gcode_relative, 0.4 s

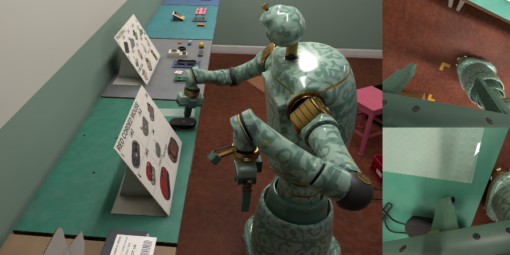R 473 -262 14, 18 3 -98, -95 -25 -18, 0. L 339 442 197, 0 0 -100, 0 -100 0, 110. Base. Camera 502 1223 903, -3 -85 -53, -100 4 -1

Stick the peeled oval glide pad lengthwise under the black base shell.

T1 G91 G1 X-16.7 Y-4.3 Z0.0 A-0.1 B0.4 C14.1 S0.0
